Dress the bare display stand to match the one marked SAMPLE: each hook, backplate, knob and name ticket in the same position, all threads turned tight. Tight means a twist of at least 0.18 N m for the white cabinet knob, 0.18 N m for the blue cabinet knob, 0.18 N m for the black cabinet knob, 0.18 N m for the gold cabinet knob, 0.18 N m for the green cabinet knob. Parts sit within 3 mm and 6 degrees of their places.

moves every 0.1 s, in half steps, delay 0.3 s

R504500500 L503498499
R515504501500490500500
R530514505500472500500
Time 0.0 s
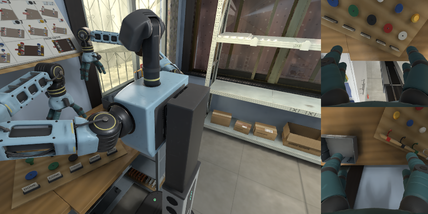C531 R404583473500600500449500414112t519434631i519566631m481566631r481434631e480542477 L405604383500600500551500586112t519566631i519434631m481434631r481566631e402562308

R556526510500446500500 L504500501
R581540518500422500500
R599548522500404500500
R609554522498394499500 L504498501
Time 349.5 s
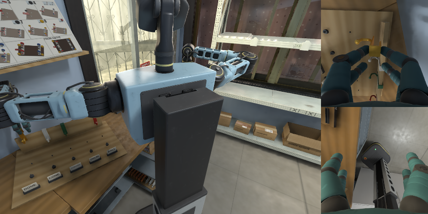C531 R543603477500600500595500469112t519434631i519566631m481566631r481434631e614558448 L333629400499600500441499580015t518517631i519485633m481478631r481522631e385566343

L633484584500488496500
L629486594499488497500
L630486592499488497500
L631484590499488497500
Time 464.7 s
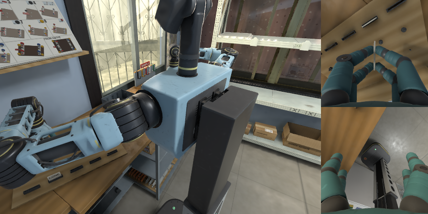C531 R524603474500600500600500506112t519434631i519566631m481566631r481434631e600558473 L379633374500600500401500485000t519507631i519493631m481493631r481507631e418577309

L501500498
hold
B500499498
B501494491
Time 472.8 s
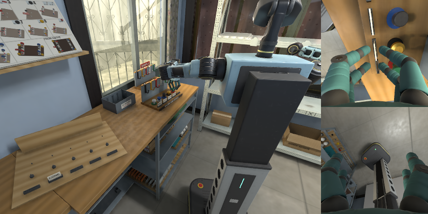C531 R704603491500600500564500423112t519434631i519566631m481566631r481434631e748558429 L533643556500600500433500574014t519515631i519485631m481485631r481516631e512581482

L453504433498600499500
L462502443498584499500
L471500457500562500500
L483500472498536499500
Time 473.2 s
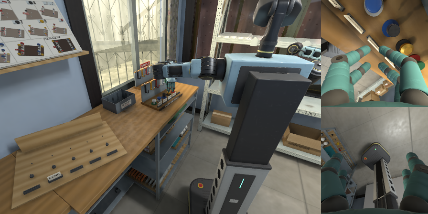C531 R704603491500600500564500423112t519434631i519566631m481566631r481434631e748558429 L524642544500600501490499599014t519515631i519485631m481485631r481516631e503576471

hold
hold
L501500498500500500500
hold
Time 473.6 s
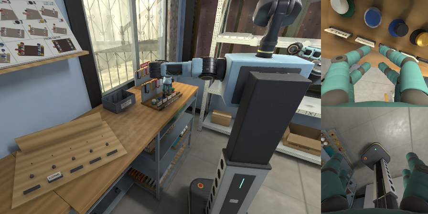C531 R704603491500600500564500423112t519434631i519566631m481566631r481434631e748558429 L518642536500600501532499595014t519515631i519485631m481485631r481516631e499572463

hold
hold
B500503505
B499509514
B498516524
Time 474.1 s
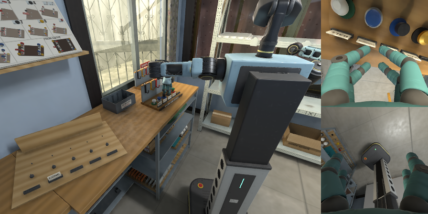C531 R704603491500600500564500423112t519434631i519566631m481566631r481434631e748558429 L518642536500600500534500594014t519515631i519485631m481485631r481516631e499572463

B496522533
B495528542
B494533551
B494537558
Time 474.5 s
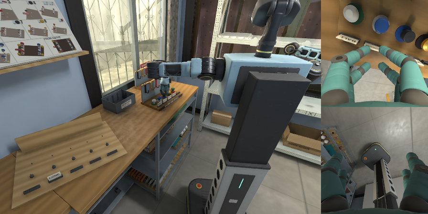C531 R699604495499600500567500426112t519434631i519566631m481566631r481434631e744558434 L511642532500600500530500595014t519515631i519485631m481485631r481516631e493572458

B493541565
B492545570
B491549575
B490551578
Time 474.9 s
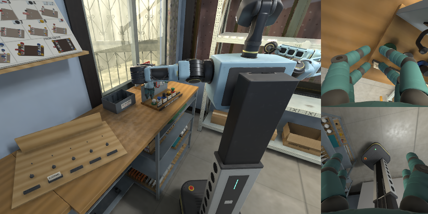C531 R671603504500600500577500436112t519434631i519566631m481566631r481434631e726558451 L480642513500600500516500599014t519515631i519485631m481485631r481516631e474572438

B489551580
B489552580
B490552580
B491550578
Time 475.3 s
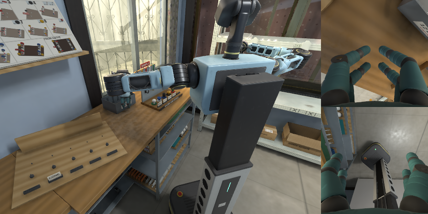C531 R628604512500600500589500455112t519434631i519566631m481566631r481434631e694558472 L440642478500600500493500600014t519515631i519485631m481485631r481516631e452571403

B491548575
B491545571
B492542566
B493538559
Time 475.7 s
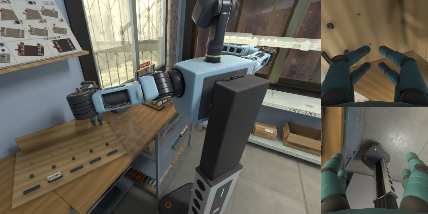C531 R582603508500600500598500478112t519434631i519566631m481566631r481434631e655558485 L407642429500600500469500595014t519515631i519485631m481485631r481516631e437571360

B494534551
B495528543
B497522535
B498516525
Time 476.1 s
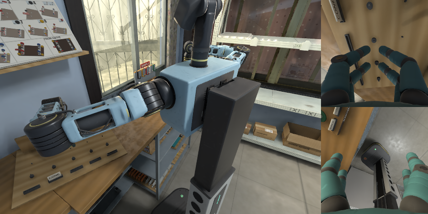C531 R545603496500600500600500498112t519434631i519566631m481566631r481434631e621558489 L390642384500600500451500587014t519515631i519485631m481485631r481516631e433571323

B499510515
hold
hold
L504500501 B500500500
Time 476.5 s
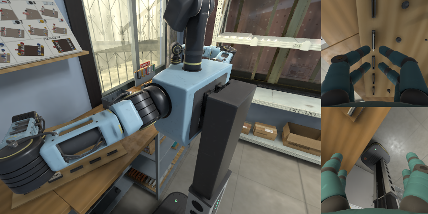C531 R526603487500600500600500509112t519434631i519566631m481566631r481434631e603558489 L384642359500600500442500581014t519515631i519485631m481485631r481516631e433572302

L503520503
L500544504500502500500
L499570508
L498582510499504502500
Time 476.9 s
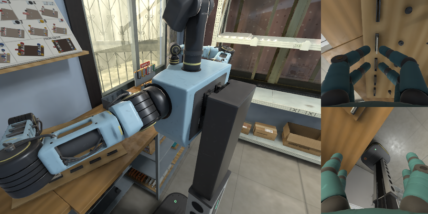C531 R525603487500600500600500510112t519434631i519566631m481566631r481434631e601558488 L384642357500600500441500581014t519515631i519485631m481485631r481516631e433572300

L501574509
L503556503
L503530499
hold
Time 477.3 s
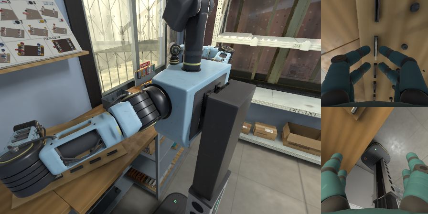C531 R524603486500600500599500510112t519434631i519566631m481566631r481434631e601558488 L383653358501600500442500581014t519515631i519485631m481485631r481516631e432576304

L501502498
hold
hold
Lt500495500i500506500m500505500r500495500
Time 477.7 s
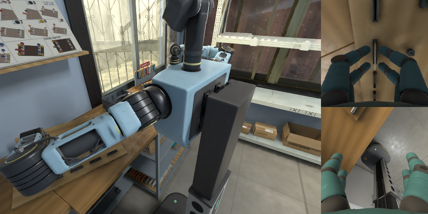C531 R525603487500600500599500510112t519434631i519566631m481566631r481434631e601558488 L384661359500600500442500582014t519515631i519485631m481485631r481516631e432579305

hold
Lt500495500i500506500m500505500r500495500
Lt500495500i500506500m500505500r500495500
Lt500495500i500506500m500505500r500495500
Lt500495500m500505500r500495500
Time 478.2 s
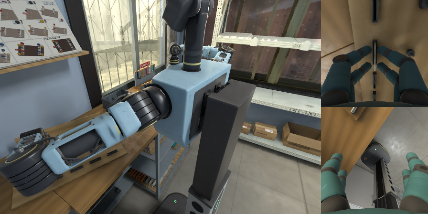C531 R525603487500600500599500510112t519434631i519566631m481566631r481434631e601558488 L383661359500600500442500582007t519512631i519488632m481487631r481513631e432579305

Lt500498499i500504498m500501499r500498499
Lt500495497i500509495m500506497r500494497
Lt500492496i500514493m500511495r500489495
Lt500491496i500515493m500513494r500487494
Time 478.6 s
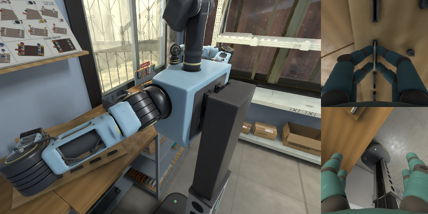C531 R525603487500600500599500510112t519434631i519566631m481566631r481434631e601558488 L383661359500600500442500582000t519508632i519492633m481492632r481508632e432579305

L503496499t500491496r500488494
L503484499i500514493
L502468501
L502444501
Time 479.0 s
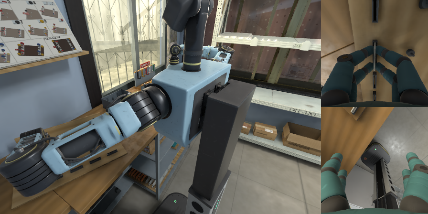C531 R525603487500600500599500510112t519434631i519566631m481566631r481434631e601558488 L383661359500600500442500582000t519507631i519493631m481493631r481507631e432579305

L504424501500496500500
L516412515501478498500
L528414534501456498500
L543430555501430498500
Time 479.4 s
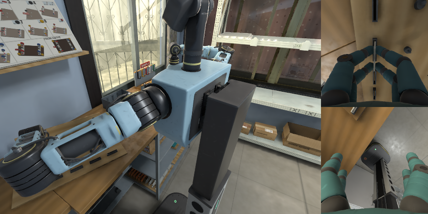C531 R525603487500600500599500510112t519434631i519566631m481566631r481434631e601558488 L383656359499600500442500582000t519507631i519493631m481493631r481507631e432577304

L555450570501412498500
L563466577499402497500
L565470578499400497500
L564472575501402498500
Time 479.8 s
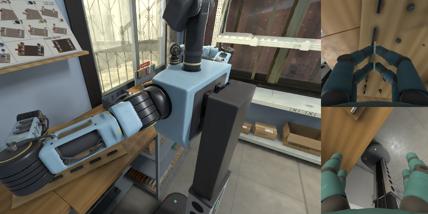C531 R525603486500600500599500510112t519434631i519566631m481566631r481434631e601558488 L387641364499600500425499566000t519507631i519493631m481493631r481507631e432573303

L559474571500406500500
L550478560500422500500
L539482545501440498500
L522490526501466498500
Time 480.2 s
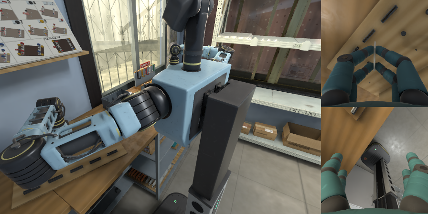C531 R525603487500600500599500510112t519434631i519566631m481566631r481434631e601558488 L398635378500600500401500511000t519507631i519493631m481493631r481507631e430576308

L509496510501484498500
hold
hold
hold
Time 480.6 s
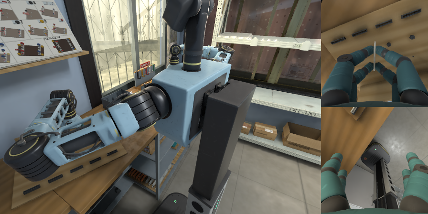C531 R525603487500600500599500510112t519434631i519566631m481566631r481434631e601558488 L406632387500600500404500471000t519507631i519493631m481493631r481507631e428579314

hold
hold
B501498498
B503493491
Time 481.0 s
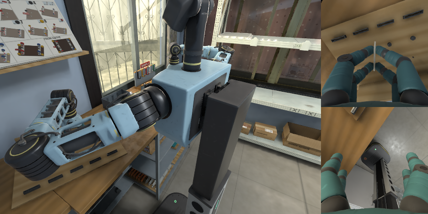C531 R525603487500600500599500510112t519434631i519566631m481566631r481434631e601558488 L406632388501600500405501469000t519507631i519493631m481493631r481507631e427579314

B505486481
L505498504 B507479471
L508496507499500502500 B510472462
Le499492497 B513465453
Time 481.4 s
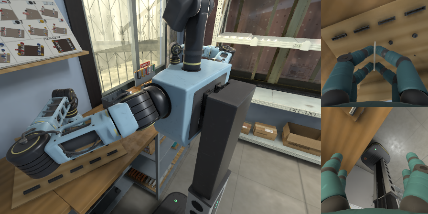C531 R527603488500600500600500508112t519434631i519566631m481566631r481434631e602558489 L406632391501600500404501471000t519507631i519493631m481493631r481507631e427579317

L506498502 B514458445
B515453438
B517449432
B518445428
